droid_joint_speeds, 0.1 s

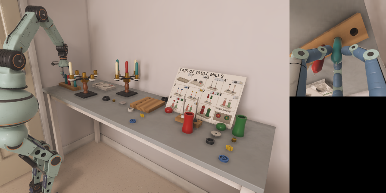R joints -29 29 104 -7 40 3, 416 239 97, 0 0 -100, 86 51 0, 21, tips 0 -21 144, 14 8 143, -15 9 143. Torso joints 266. Base. Camera -345 -1303 475, 73 59 -33, 63 -77 3

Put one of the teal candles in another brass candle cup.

[0.00, 0.00, 0.00, 0.00, 0.00, 0.00, 0.77, 0.000, 0.000, 0.000, 0.000, 0.000, 0.000, 0.000, 0.000, 0.000, 0.000, 0.000, 0.000, 0.00]
